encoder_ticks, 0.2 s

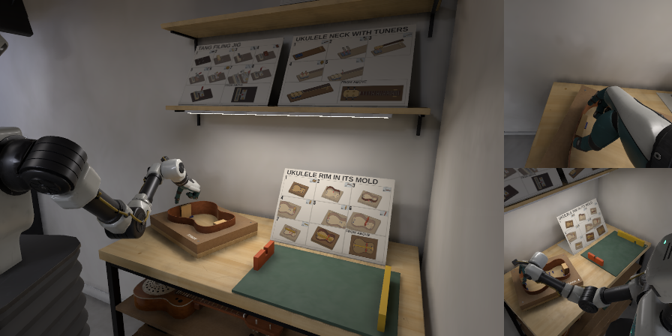R joints 42 4 72 -8 -71 52, 684 -284 994, 31 30 -90, 70 -71 1, 49, tips 15 3 125, 16 91 126, 6 43 82, -10 40 66, -21 39 59. Torso joints 394. Base. Camera -585 -610 1414, 98 2 -21, 3 -100 0
2530,2095,2870,1962,1245,2644,49,15,3,125,16,91,126,6,43,82,-10,40,66,-21,39,59,394,0,0,2048

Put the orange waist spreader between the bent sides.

2529,2095,2870,1962,1245,2644,89,15,-11,123,22,104,125,6,93,124,-10,40,65,-21,39,59,394,0,0,2048
